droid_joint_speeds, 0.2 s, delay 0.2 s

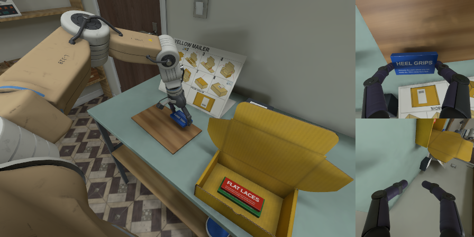R joints 98 93 -116 112 -14 29 45, 406 -332 150, 53 75 -40, -6 51 86, 30, tips 0 -24 146, 0 23 146. L joints 109 43 -124 81 -59 10 28, 500 380 60, 21 -4 -98, 20 98 0, 87, tips 0 52 146, 0 -52 147. Torso joints 449. Base. Head 40 42. Camera 89 53 525, 57 48 -67, 64 -77 0

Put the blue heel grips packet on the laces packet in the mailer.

[0.00, 0.00, 0.00, 0.00, 0.00, 0.00, 0.00, 0.76, 0.000, 0.000, 0.000, 0.000, 0.000, 0.000, 0.00, 0.00, 0.00, 0.00, 0.00, 0.00, 0.00, 0.42, 0.000, -0.043, -0.008, 0.000, 0.058, -0.015, 0.000, 0.000, 0.000, 0.00, 0.00, 0.00]
